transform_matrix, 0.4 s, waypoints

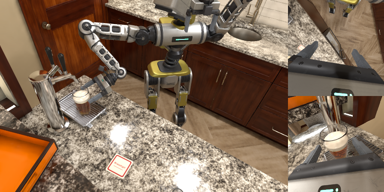R 302 -544 135, 35 -88 -31, -93 -37 0, 100. L 289 -2 466, 0 0 -100, 0 100 0, 110. Camera 1110 -411 881, -70 15 -69, 17 98 4
right matrix: 0.112 -0.930 0.351 0.302 -0.285 -0.369 -0.885 -0.544 0.952 -0.001 -0.306 0.135; gripper: 0.100
left matrix: -1.000 0.001 0.001 0.289 0.001 1.000 -0.002 -0.002 -0.001 -0.002 -1.000 0.466; gripper: 0.110

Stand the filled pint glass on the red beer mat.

right matrix: 0.113 -0.929 0.352 0.301 -0.288 -0.369 -0.883 -0.541 0.951 -0.002 -0.309 0.114
left matrix: -1.000 0.001 0.000 0.289 0.001 1.000 -0.002 -0.002 0.000 -0.002 -1.000 0.466
